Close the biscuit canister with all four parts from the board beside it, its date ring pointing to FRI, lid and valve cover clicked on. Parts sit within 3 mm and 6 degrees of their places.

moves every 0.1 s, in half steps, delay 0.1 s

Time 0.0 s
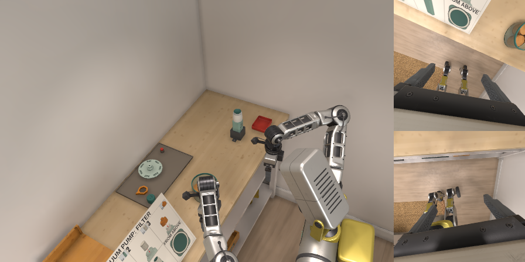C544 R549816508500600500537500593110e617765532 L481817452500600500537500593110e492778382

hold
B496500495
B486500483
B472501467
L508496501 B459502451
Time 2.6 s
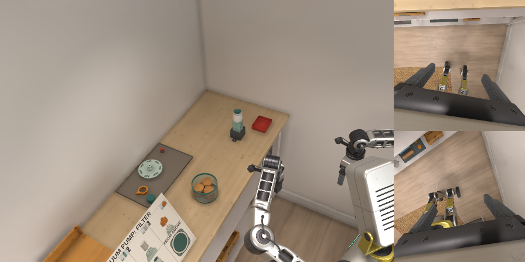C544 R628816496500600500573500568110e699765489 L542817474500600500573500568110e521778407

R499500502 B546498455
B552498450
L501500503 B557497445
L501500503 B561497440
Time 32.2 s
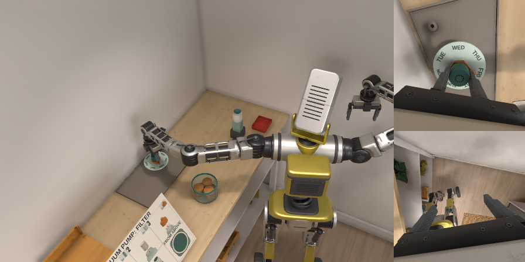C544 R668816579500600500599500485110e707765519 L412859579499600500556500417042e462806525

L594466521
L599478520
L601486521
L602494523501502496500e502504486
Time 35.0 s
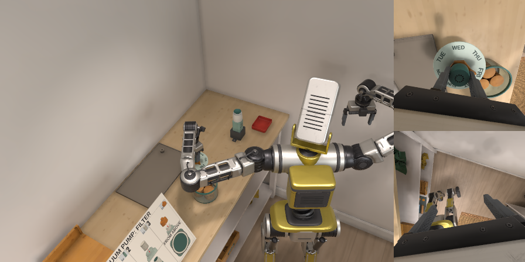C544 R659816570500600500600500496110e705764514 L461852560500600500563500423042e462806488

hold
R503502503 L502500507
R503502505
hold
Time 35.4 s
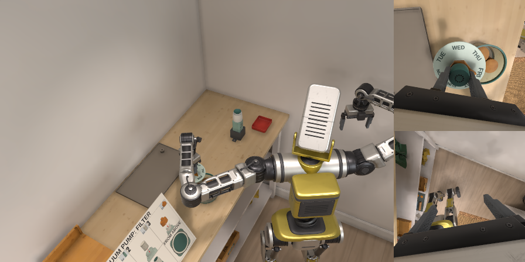C544 R656816566500600500600500501110e704765512 L458852547500600500567500426042e463806475

hold
hold
hold
hold
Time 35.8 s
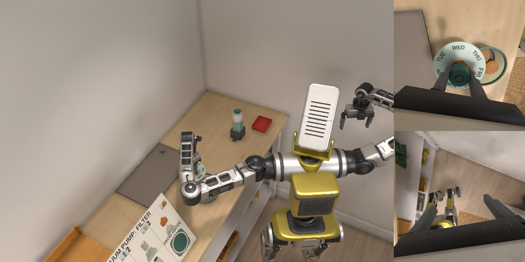C544 R656816566500600500600500501110e704765512 L458852548500600500567500426042e462806476

hold
hold
L512500489
L525502475
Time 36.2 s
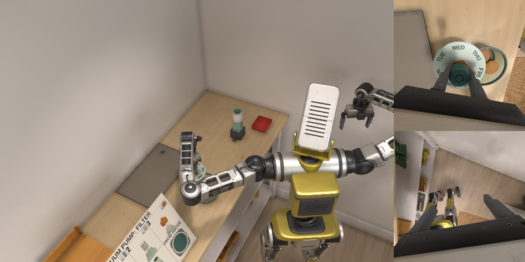C544 R656816566500600500600500501110e704765512 L458852547500600500567500426042e462806476

L542502457
L552504445500502500500
L551506447
L544508458e524506459
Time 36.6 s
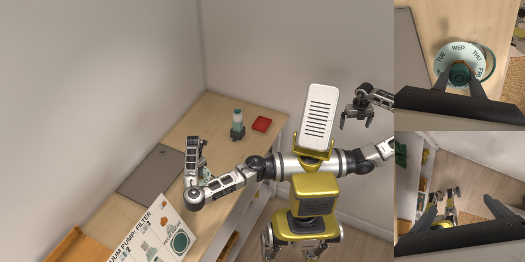C544 R656816566500600500600500501110e704765512 L466853539499600500566501425042e467806467

L525518475e514506475
L509528490e506504489
L501530498e501500496
Re502500501 L500530500e501502498
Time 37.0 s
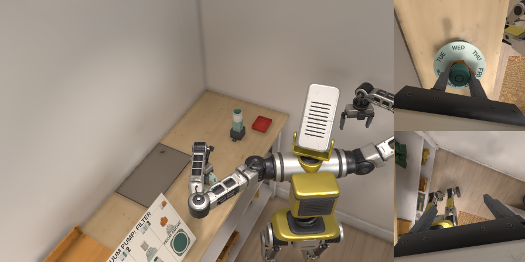C544 R656816566500600500600500501110e704765512 L472857533500600500566500425042e470807461

L499532497
L499540497
L499540497
hold
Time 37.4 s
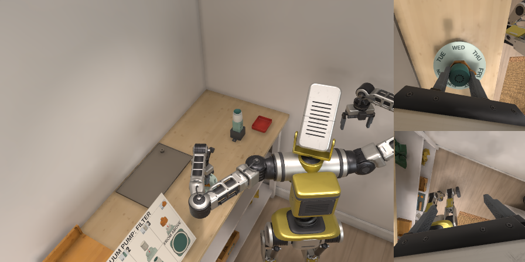C544 R657816566499600500600501501110e704765512 L473859533499600501566501425042e471807461

hold
hold
L499528497
L499516497
L499506497
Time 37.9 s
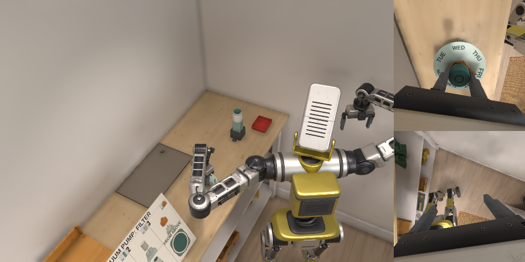C544 R656817566500600500600500501110e704765512 L473859533499600501566501425042e471807461

L499498497
L499496497
hold
hold
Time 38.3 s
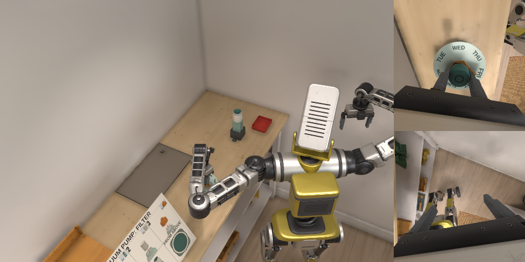C544 R656816566500600500600500501110e704765512 L472859533500600501566501425042e471807460

L500496500
L500496500498500499530
hold
hold
hold
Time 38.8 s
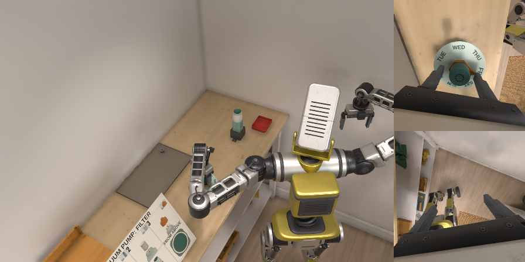C544 R656816566500600500600500501110e704765512 L472858533500600500566500425072e471806461

L500498500
L500486500
L500468500
L504440499
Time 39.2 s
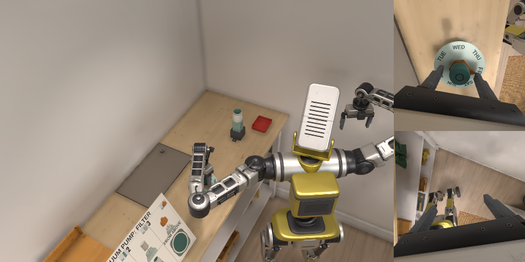C544 R656816566500600500600500501110e704765512 L472857533500600500566500425072e470806461

L512420496e500470500
L527418490e506446494
L538426487e513434492
L535446489e516446490
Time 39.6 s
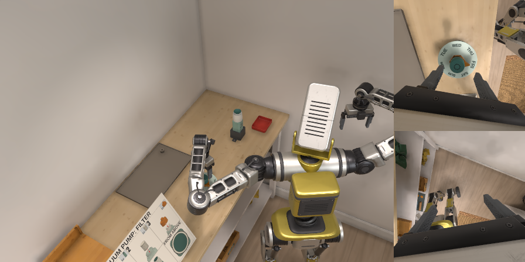C544 R656816566500600500600500501110e704765512 L476840531500600500566500425072e471797461

L524466491e511470493
L512486496
hold
L500500500
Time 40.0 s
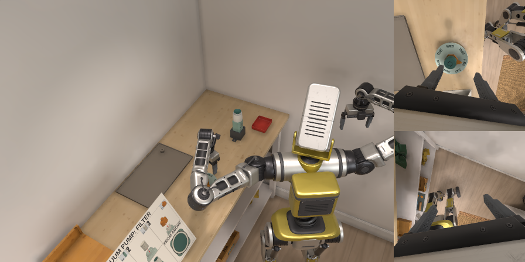C544 R656816566500600500600500501110e704765512 L481833530500600500566500425072e473793460

hold
hold
hold
hold
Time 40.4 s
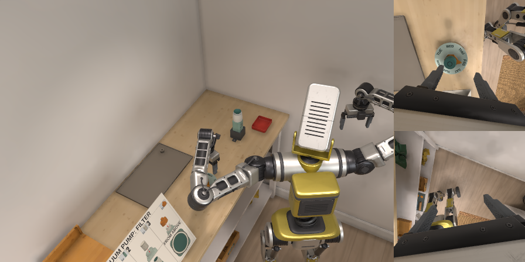C544 R656816566500600500600500501110e704765512 L481833530500600500566500425072e473793460

hold
hold
hold
hold
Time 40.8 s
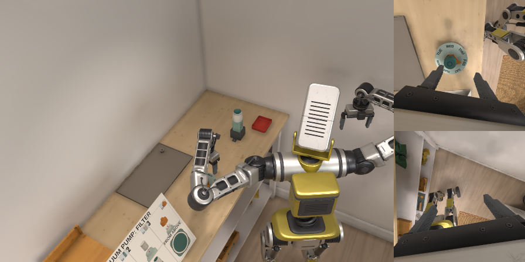C544 R656816566500600500600500501110e704765512 L481833530500600500566500425072e473793460

done
